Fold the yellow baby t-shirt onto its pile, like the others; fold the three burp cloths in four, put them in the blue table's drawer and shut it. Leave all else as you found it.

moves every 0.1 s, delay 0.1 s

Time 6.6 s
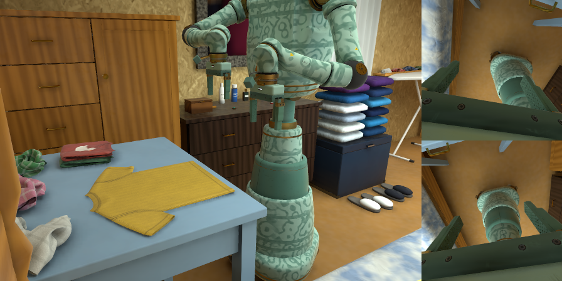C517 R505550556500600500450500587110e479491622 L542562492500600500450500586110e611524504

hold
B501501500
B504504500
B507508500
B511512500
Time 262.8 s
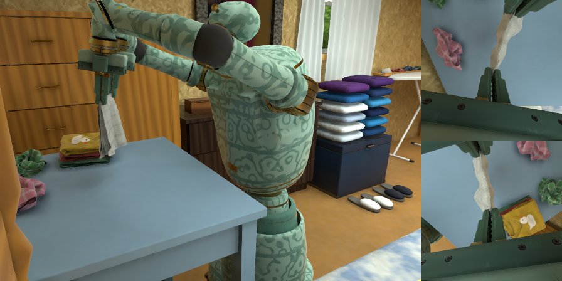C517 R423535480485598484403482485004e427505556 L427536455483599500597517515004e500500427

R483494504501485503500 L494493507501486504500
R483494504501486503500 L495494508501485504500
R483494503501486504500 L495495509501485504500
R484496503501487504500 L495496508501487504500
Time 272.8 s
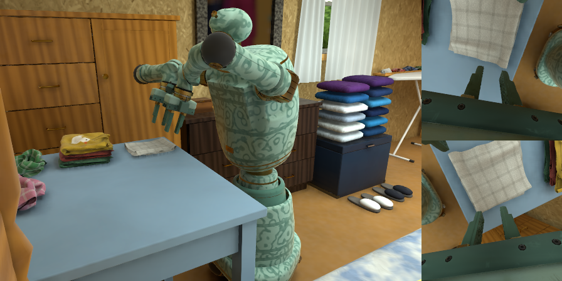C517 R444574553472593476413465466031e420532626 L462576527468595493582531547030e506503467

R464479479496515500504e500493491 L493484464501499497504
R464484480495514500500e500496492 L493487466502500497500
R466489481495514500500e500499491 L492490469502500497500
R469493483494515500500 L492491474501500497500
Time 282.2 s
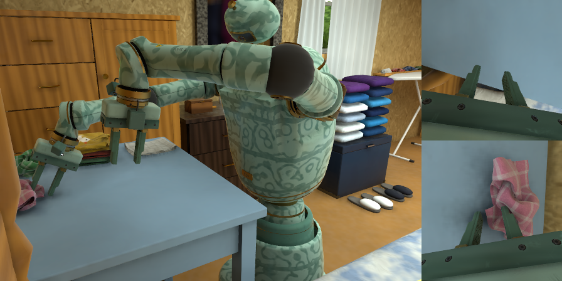C517 R386591437457587475425450457035e442545516 L452560410480598499585518550040e531511385

R500500500500500500488
R500501500
R500501500500500500495
R500501500
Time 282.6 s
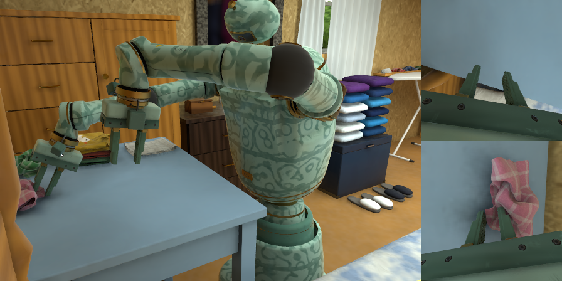C517 R385591437457587475425450457023e442545515 L452560410480598499585518550040e531511385

R499501500500500500494
hold
R500501500500500500497
hold
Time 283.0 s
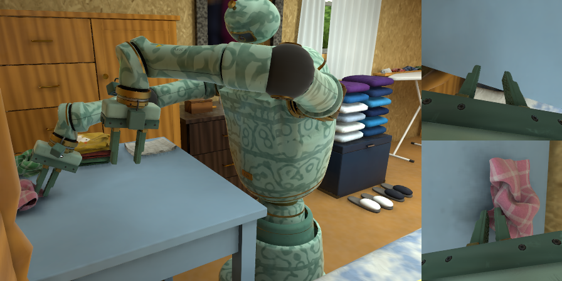C517 R385592437457587475425450457007e442545515 L452560410480598499585518550040e531511385

R500501500500500500495
R500501500
R500501499
hold
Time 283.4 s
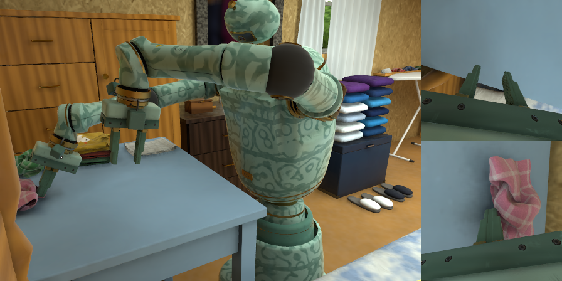C517 R385593437457587475425450457000e443545514 L452560410480598499585518550040e531511385

hold
hold
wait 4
R503493503499502500509
R506487506498504500516e491493512
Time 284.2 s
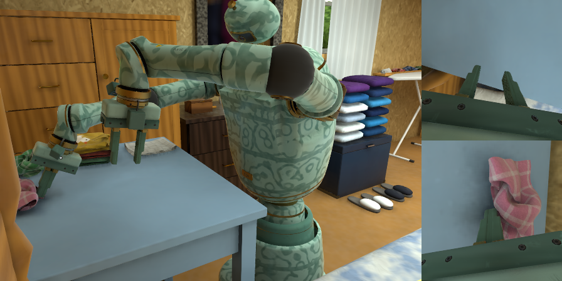C517 R385593437457587475425450457000e442545515 L452560410480598499585518550040e531511385

R507483507496508498500
R506484506494512496504
R504487505493515495500
R503490505492516496504
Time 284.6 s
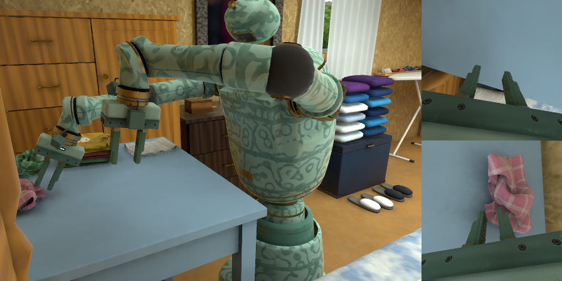C517 R387587439456586475418450471020e439542519 L452560410480598499585518550040e531511385

R502492505492516496500
R502493504492516495504
R501494503492517495500
R501495503492517495504
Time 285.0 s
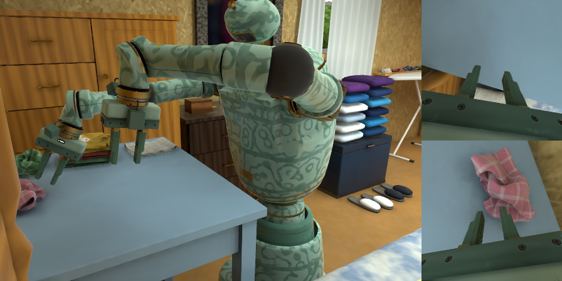C517 R388584441456586475411454497028e438542522 L452560410480598499585518550040e531511385

R501496503492516495500
R501497503492516495500
R500498502492517495500
R500498502492517495504
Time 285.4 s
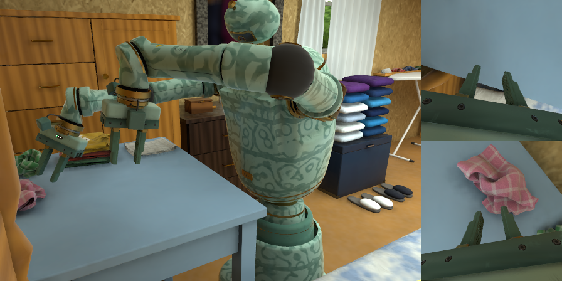C517 R388583442456586475410461520032e438542522 L452560410480598499585518550040e531511385

R500499501492516495500
R500499502492516495500
R500499502492517495500
R499499502493517495500
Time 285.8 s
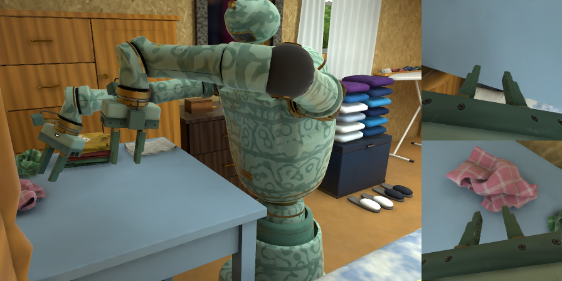C517 R388582442457587475416471545036e438542522 L452560410480598499585518550040e531511385

R499500501493517495500
R499500500493516495503
R499499501492516495500
R499499501492516495500
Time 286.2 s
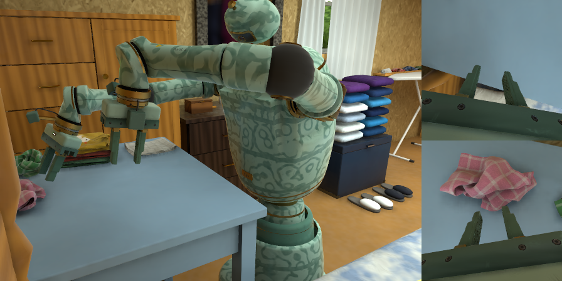C517 R387582442458588477430485569039e438542522 L452560410480598499585518550040e531511385

R499499501493516495500
R499500500494514495500
R498499500495510497500
R499499501496507498500e499497500
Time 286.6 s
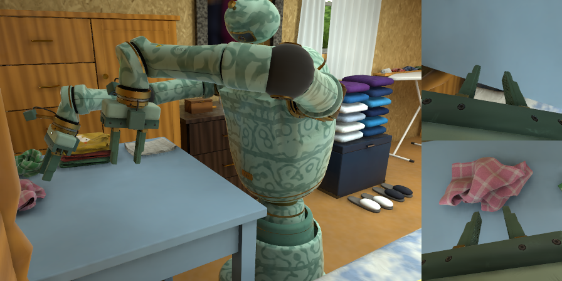C517 R387582443459588477446497584039e439543521 L452560410480598499585518550040e531511385

R500499501498504499500
hold
hold
hold
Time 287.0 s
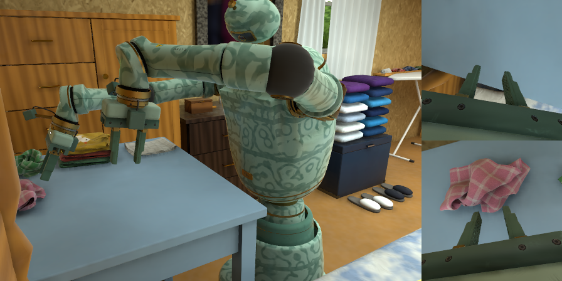C517 R386582443459588476450500587039e439542521 L452560410480598499585518550040e531511385

R497502500500497500500
R494506499500494500497
R491511497499491501500
R490514496499489501500
